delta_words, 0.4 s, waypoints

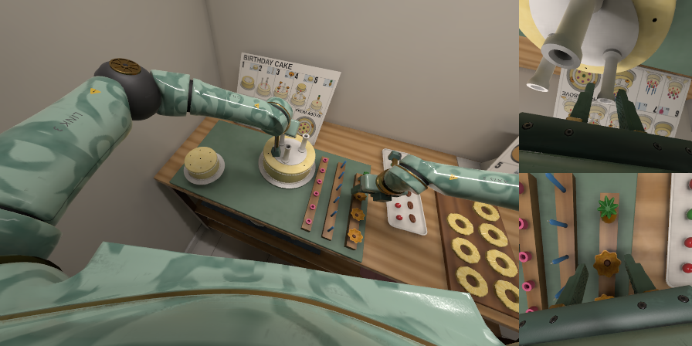R 358 537 264, 3 97 26, 99 0 -15, 55. L 88 447 470, 25 77 59, -92 0 39, 33. Base. Camera 614, 0 84 54, 100 0 0

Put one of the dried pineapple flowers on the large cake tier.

R down 25 near 1 L up 1 near 1 tipaway 0 open 2 B500500500
